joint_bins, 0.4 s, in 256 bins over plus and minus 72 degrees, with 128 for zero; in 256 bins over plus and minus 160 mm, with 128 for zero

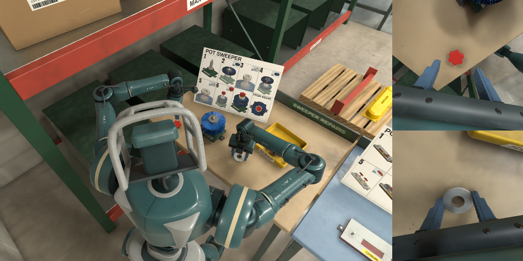R joints 86 35 -99 100 -94 79 -114, 450 -128 15, -1 1 -100, -1 -100 -1, 52. L joints 96 42 -93 90 -86 91 155, 509 215 121, 0 0 -100, -96 -29 0, 64. Torso joints 405. Base. Camera -258 -232 1064, 57 26 -78, 40 -92 -2

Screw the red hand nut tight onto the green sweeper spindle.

128 128 128 128 128 128 128 93 119 130 125 129 121 119 128 148 128 128 128 128
